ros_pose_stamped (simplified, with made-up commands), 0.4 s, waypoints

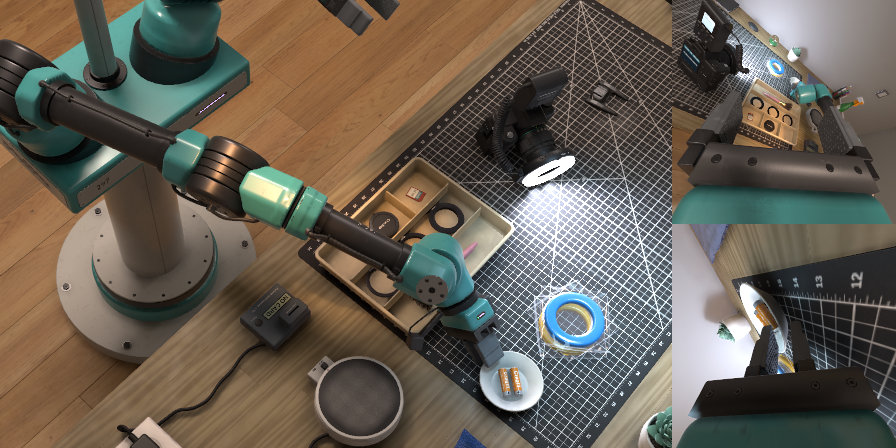R 940 50 32, 78 -8 -62, -62 6 -78, 19. L 462 247 347, 96 6 -28, 18 -88 44, 94. Camera 1190 -674 1590, -34 40 -85, 72 69 4
right_pose: {position: {x: 0.9398, y: 0.0497, z: 0.0316}, orientation: {x: -0.604, y: 0.669, z: -0.321, w: 0.291}}
right_gripper: {position: 0.0194}
left_pose: {position: {x: 0.4625, y: 0.2469, z: 0.3468}, orientation: {x: 0.771, y: 0.212, z: 0.588, w: 0.124}}
left_gripper: {position: 0.0940}

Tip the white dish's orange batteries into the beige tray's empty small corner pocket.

right_pose: {position: {x: 0.9494, y: 0.0485, z: 0.0234}, orientation: {x: -0.604, y: 0.668, z: -0.322, w: 0.292}}
left_pose: {position: {x: 0.4624, y: 0.2470, z: 0.3469}, orientation: {x: 0.771, y: 0.212, z: 0.588, w: 0.125}}
